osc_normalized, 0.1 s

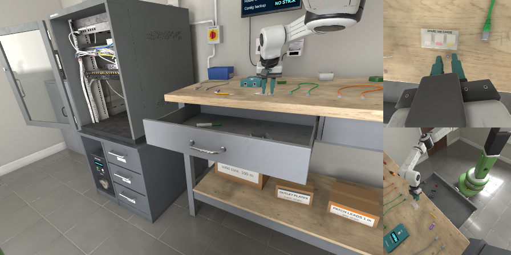R 711 634 186, 19 33 -92, 86 -51 0, 22. Camera 224 -163 386, 16 92 -37, 98 -20 -8

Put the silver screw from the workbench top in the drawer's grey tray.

[0.008, 0.013, -0.029, 0.000, 0.000, 0.000, 0.61]
